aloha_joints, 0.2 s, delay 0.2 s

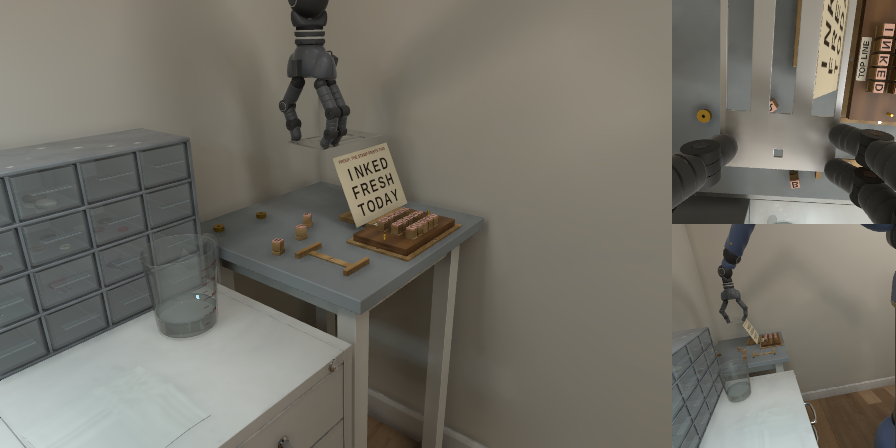R joints -14 131 -88 89 16 41 -18, 113 -1066 212, -1 -1 -100, -50 87 0, 71, tips 0 -49 176, 15 45 178, -15 45 178. Torso joints 677. Base. Camera 445 -89 409, -34 -87 -36, -93 37 -1
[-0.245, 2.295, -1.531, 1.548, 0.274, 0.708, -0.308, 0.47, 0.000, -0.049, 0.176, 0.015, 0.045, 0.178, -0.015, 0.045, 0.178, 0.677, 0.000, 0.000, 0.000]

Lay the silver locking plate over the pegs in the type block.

[-0.226, 2.357, -1.608, 1.763, 0.288, 0.577, -0.385, 0.37, 0.000, -0.024, 0.171, 0.015, 0.025, 0.175, -0.015, 0.025, 0.175, 0.677, 0.000, 0.000, 0.000]
